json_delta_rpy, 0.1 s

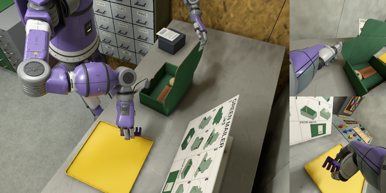R 475 -326 110, 0 -1 -100, 45 -89 0, 31, tips 15 22 124, 23 68 125, 7 68 126, -11 43 56. L 489 221 150, -16 -69 -70, -98 19 5, 0, tips 64 -96 80, 23 -81 104, 5 -84 111, -13 -78 105. Base. Camera 799 -704 914, -35 53 -77, 87 50 -5

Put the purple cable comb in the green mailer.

{"right": {"position": {"x": -2.6, "y": 15.0, "z": 2.8}, "rotation": {"roll": -0.1, "pitch": -0.1, "yaw": 4.0}, "grip": 0.17}}
